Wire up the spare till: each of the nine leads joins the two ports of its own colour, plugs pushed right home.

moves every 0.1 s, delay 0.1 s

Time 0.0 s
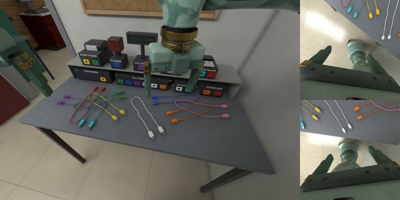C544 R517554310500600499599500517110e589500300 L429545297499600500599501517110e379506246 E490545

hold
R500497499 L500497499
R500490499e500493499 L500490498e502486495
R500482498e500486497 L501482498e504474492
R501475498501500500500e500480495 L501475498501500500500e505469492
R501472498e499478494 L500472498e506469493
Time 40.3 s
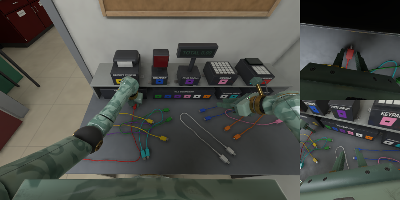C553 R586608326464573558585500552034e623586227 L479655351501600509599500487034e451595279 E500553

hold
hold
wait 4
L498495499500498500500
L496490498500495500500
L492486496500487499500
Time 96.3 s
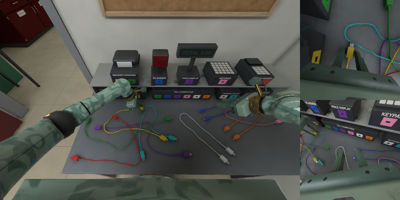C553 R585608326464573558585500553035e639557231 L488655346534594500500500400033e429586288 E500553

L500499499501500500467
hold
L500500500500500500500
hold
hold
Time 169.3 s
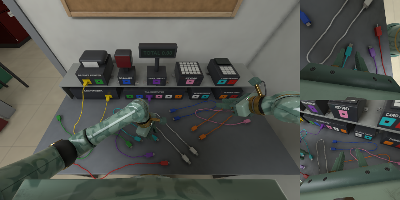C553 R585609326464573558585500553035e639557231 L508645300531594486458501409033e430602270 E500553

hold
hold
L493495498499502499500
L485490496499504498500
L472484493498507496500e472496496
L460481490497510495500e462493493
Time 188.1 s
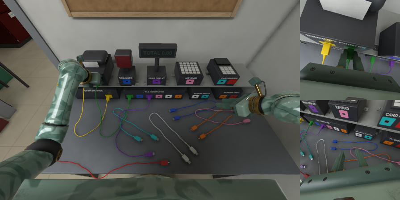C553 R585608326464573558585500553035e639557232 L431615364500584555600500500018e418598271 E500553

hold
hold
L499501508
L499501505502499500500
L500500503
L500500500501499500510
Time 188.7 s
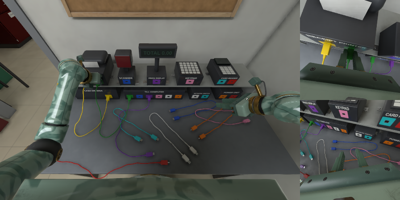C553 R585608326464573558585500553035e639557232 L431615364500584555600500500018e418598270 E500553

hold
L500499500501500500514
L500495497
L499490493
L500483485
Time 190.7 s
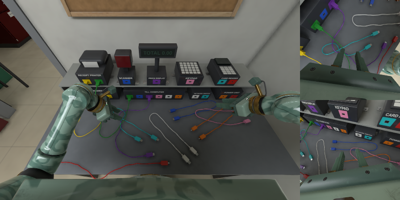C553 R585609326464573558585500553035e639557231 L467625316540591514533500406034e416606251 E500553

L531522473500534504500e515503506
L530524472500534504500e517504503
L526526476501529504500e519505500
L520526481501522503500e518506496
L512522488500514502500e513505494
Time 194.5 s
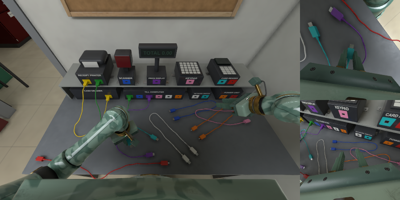C553 R585609326464573558585500553035e639557231 L476646291505599491411500454018e421607251 E500553

L467502483498532500500
L464505483494531500500
L464509484491527500500e476490491
L466513486489522500500e482492492
L470515490488517501500e488494497
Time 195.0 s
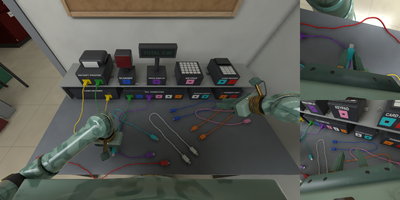C553 R585608326464573558585500553035e639557231 L458648282499598481400500507018e406603245 E500553

L475515493489512502500
L483512496492507502500
L490508498495504501500
L496504499
hold
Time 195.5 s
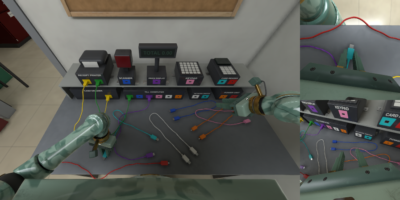C553 R585609326464573558585500553035e639557231 L448655279492594467403501524018e403601245 E500553

hold
L500500500500500500506
hold
L500500500500499500515
L500498500
L500495501
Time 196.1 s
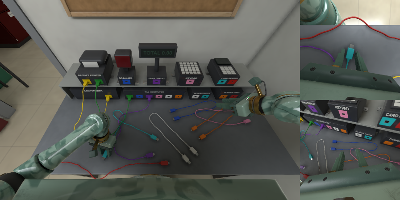C553 R585609326464573558585500553035e639557231 L448655279492594466403501524033e403601246 E500553

L501487504e492491513
L502479506e487485522
L501479507e488485522
L501484505e491487518
L500491503500500500500
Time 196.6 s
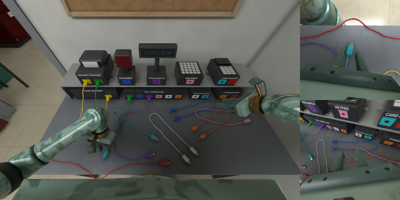C553 R585608326464573558585500553035e639557231 L449647282492594467403500524033e398596253 E500553

hold
hold
hold
L505495499500495500500
L511490498499489500500
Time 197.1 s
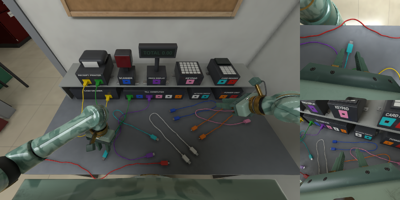C553 R585608326464573558585500553035e639557231 L449645282493594467403500523033e397594255 E500553

L519483497499480500500
L525478496498473500500
L530476495498468500500
L532479495498466500500e503499506
L532484496498465499500e506505500
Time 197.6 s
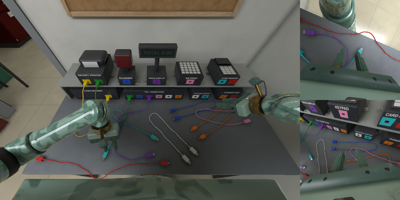C553 R585608326464573558585500553035e639557231 L461635281508593465402500478033e396590261 E500553

L533489497498465499500e507508496
L533494497498465499500e509510493
L532497498498465498500e510513489
L532500498499465498500e512516485
L531502498499465498500e514517482
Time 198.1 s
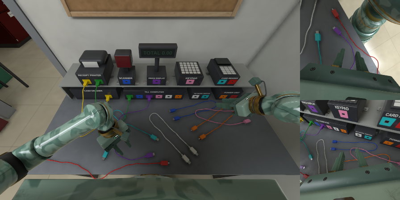C553 R585608326464573558585500553035e639557231 L479631280530592475436500423033e401595258 E500553

L531504498499466498500e517518479
L531506499500465498500e521520475
L530510500500465498500e525520471
L529513499500466498500
L525517499500471498500
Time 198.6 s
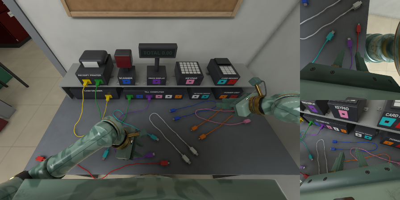C553 R585609326464573558585500553035e639557231 L495635279542591498495500400033e411605247 E500553

L520520500501477498500
L512519500501485499500
L505514499501493500500
L501508499
hold
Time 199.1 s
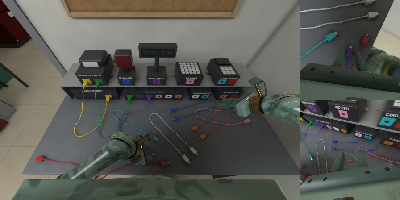C553 R585609326464573558585500553035e639557231 L502643279542590511525500403033e420610235 E500553

L500501500500500500500
L500500500
hold
L500502500500500499500
L500507500500500498500
L501512499501500497500
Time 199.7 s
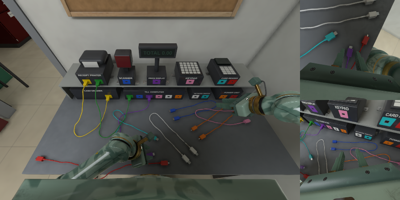C553 R585609326464573558585500553035e639557231 L503645279543589511525500403033e420610234 E500553

L502516499501500496500
L502518499501500496500
L501516499
L500512499
L500507499
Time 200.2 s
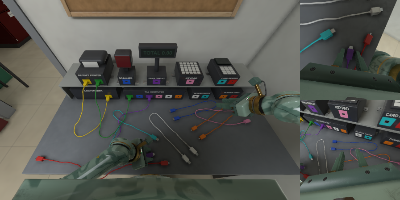C553 R585609326464573558585500553035e639557231 L503653278548587512525500403033e417609232 E500553

L500503500
hold
hold
L500500500500500499467
hold
hold
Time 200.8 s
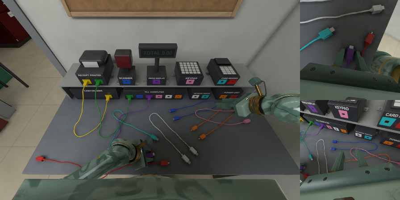C553 R585609326464573558585500553035e639557231 L503654278548587512525500403028e417609232 E500553

hold
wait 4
L500493500
L500484501500500501500
L501472507500500503500
L501463514499499505500
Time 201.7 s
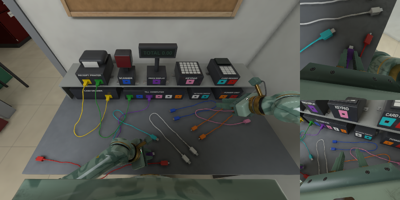C553 R585609326464573558585500553035e639557231 L503651279548587512525500403018e417609232 E500553

L501462526497497509500e529505531
L502465537496495512500e540504542
L503469545496493514500e544498550
L504473550496490514500
L506478551496485511500
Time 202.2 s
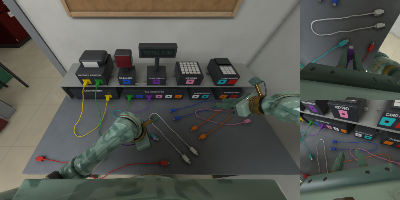C553 R585608326464573558585500553035e639557231 L504633294532594511532500405018e433610250 E500553

L507483548496479509500
L509486540498473505500
L510487532500468501500e529491513
L509486526504465497500
L508484522507465495500
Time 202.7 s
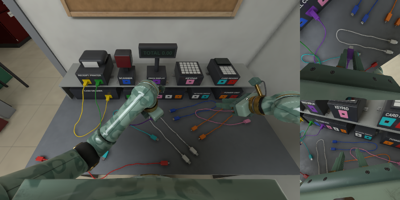C553 R585609326464573558585500553035e639557231 L509625317515598513568500427018e451603268 E500553

L507483521510466494500
L507483523513467494500
L505484528514470495500
L503487534514474497500e505490514
L502492538512480498500e501486521
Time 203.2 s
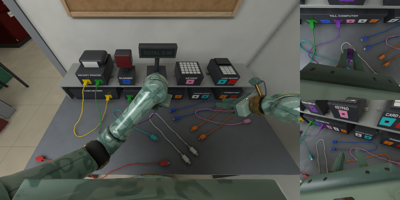C553 R585608326464573558585500553035e639557231 L512616330508592538598500479018e459601270 E500553

L501497538508487499500e499484523
L499500530504494500500
L499501519
L500501508
L500500502
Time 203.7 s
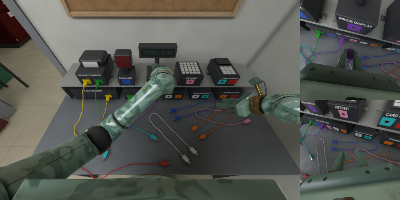C553 R585608326464573558585500553035e639557231 L513615347499587550600501501018e460594279 E500553

hold
hold
L499500503
L499499508500500499500
L498499515
L498499520
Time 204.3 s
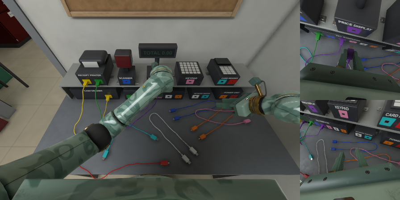C553 R585608326464573558585500553035e639557231 L513615349500586550600500500018e460592281 E500553

L498498521
L499498519
L499499515501500499500
L499499512
L499500511
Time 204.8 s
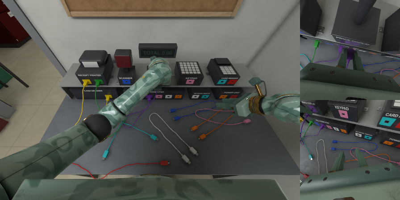C553 R585608326464573558585500553035e639557231 L512614359500586550600499500018e460587286 E500553

L500500510
L499500510501499500500
L499501512502499500500
L499501513
L499501512
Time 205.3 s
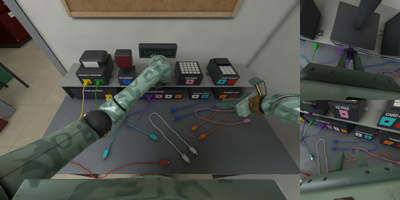C553 R585608326464573558585500553035e639557232 L512615363501587550600499501018e461584290 E500553

L499501510502500500500
hold
hold
hold
hold
R500509503 L499501508
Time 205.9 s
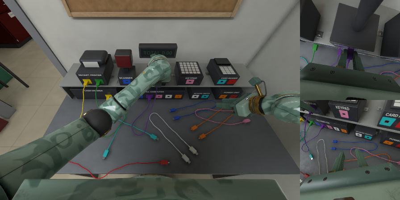C553 R585608326464573558585500553035e639557232 L513615364500587550600499500018e461584290 E500553

R500517503 L499501506
R500520502 L499500503501500500500e496500501
R500517501 L499500500e497500501
R500511500 Le498500500
L500500499500500500516
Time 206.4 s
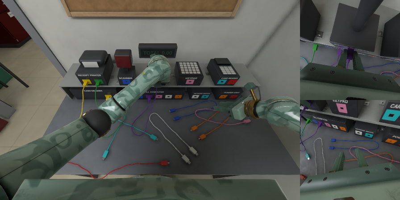C553 R585615326464573558585500553035e637563231 L512615363501586550600499500018e460584289 E500553

L499497497
L500492494
L500484488
L499478480
L495478470
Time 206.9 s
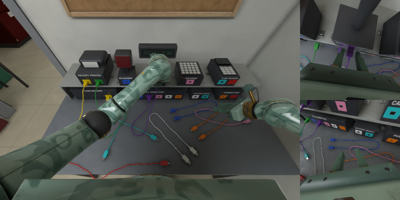C553 R585617326464573558585500553035e637564230 L512611360501587550600499500034e460585288 E500553

L488480463
L476487462501501501500
L464493465e486527472
L455499470500501501500e479526473
L451502475500502500500e475523473
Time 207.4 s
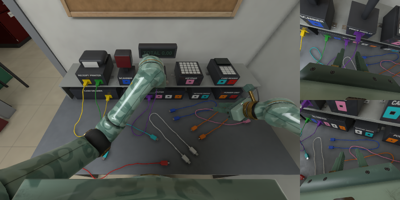C553 R585617326464573558585500553035e636564230 L503603343501586551600499499034e458597276 E500553

L450504479500502500500e471519474
L448504481501503501500e466515476
L446504485501503501500e460511480
L446504490501504501500e454506482
L445504495501505500500e447501483
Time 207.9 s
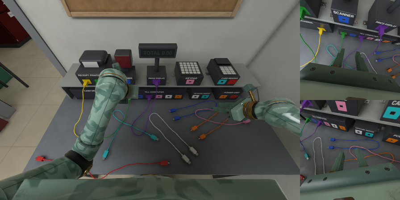C553 R585616326464573558585500553035e637564230 L476604332504585553600499494034e441606263 E500553

L445504497502506500500
L445505497503507500500
L446505497503509500500
L447505497504512499500
L449504497506515499500e460487460
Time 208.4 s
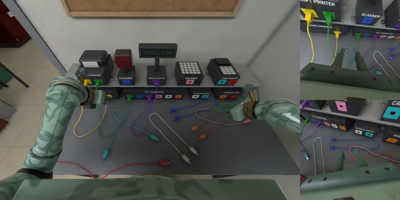C553 R585616326464573558585500553035e637563230 L447606330511583555598499482034e411604251 E500553

L453504495508518498500e470489458
R500500500 L459505493508520497500e478490461
L471503494508517498500
L483502496506512499500
L493501497503507499500
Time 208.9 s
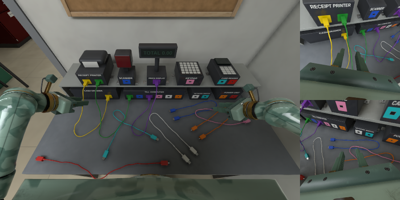C553 R585616326464573558585500553035e637564230 L425609328532575558588499452034e396598232 E500553

L498500499
hold
hold
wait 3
L501501500
hold
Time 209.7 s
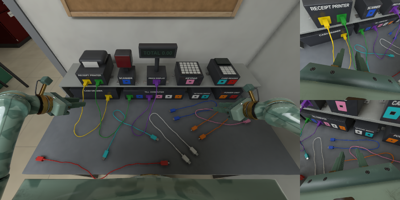C553 R585617326464573558585500553035e637564230 L423609327537573558585500447034e395597230 E500553

hold
hold
B498502505
B493508518
B486516535
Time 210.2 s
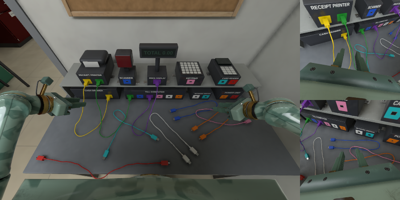C553 R585617326464573558585500553035e636564230 L423609327537573558585500447034e395597230 E500553

L497500497500500500500 B480523551
B476527560
L499499499 B476527561
B478524555
B483519543
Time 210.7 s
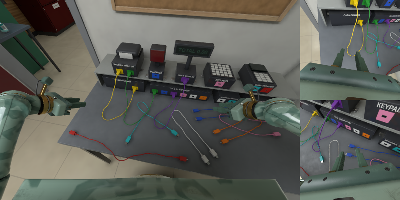C553 R585616326464573558585500553035e639564229 L423609327537573558585500447034e398597233 E500553

B490511525
hold
hold
L502500501
hold
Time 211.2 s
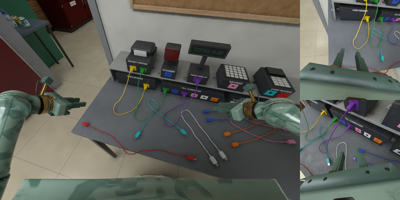C553 R585617326464573558585500553035e636564230 L423609327536573558585500447034e395597229 E500553

hold
R499504497499495499500
R499510494498489498500
R498517492496481497500
R498522493494474495500e495511515
